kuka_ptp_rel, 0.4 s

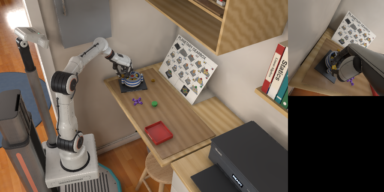R joints -60 3 98 -53 70 47, 429 442 109, 0 0 -100, 99 11 0, 14, tips 21 47 176, 33 83 178, 8 82 178, -15 61 80, -31 59 72. Torso joints 269. Base. Camera 215 -1037 1245, 18 73 -67, 97 -23 1

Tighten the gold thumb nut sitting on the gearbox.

PTP_REL {A1 0.05, A2 -0.05, A3 0.08, A4 0.03, A5 -0.06, A6 -0.01}
GRIP(20.4)
SET_thumb({thumb_x -3.8, thumb_y -20.9, thumb_z 5.5})
SET_index({index_x 1.6, index_y 11.8, index_z 2.9})
SET_middle({middle_x 0.4, middle_y 9.6, middle_z 3.2})
SET_ring({ring_x 0.4, ring_y -0.6, ring_z 0.5})
SET_little({little_x -1.9, little_y 0.6, little_z 0.0})
